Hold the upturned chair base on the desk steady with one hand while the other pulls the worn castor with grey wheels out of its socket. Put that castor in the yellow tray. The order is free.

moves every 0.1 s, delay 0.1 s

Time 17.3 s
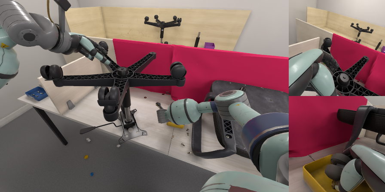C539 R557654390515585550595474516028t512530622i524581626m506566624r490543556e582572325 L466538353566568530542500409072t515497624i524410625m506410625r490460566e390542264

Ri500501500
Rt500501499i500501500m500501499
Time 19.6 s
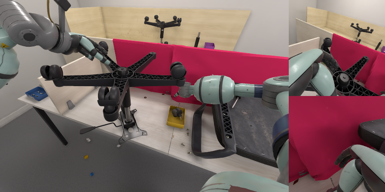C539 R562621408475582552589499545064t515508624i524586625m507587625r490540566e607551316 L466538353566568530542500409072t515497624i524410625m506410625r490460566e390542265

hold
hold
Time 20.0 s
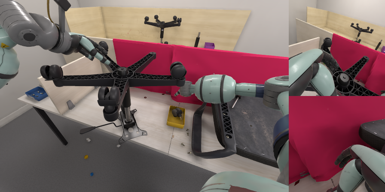C539 R562620408475582552589499545064t515508624i524586625m507587625r490540566e608551316 L466538353566568530542500409072t515497624i524410625m506410625r490460566e390542265

hold
R500500498
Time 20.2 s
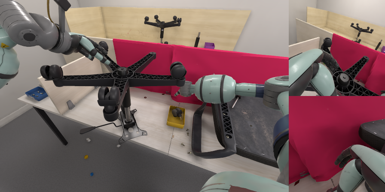C539 R563620408475582552589499545064t515508624i524586625m507587625r490540566e607551316 L466538353566568530542500409072t515497624i524410625m506410625r490460566e390542265

hold
R501500498
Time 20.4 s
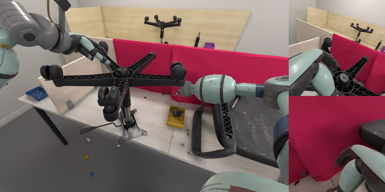C539 R562621408475582552589499545064t515508624i524586625m507587625r490540566e607551316 L466538353566568530542500409072t515497624i524410625m506410625r490460566e390542265

hold
R501499498
done
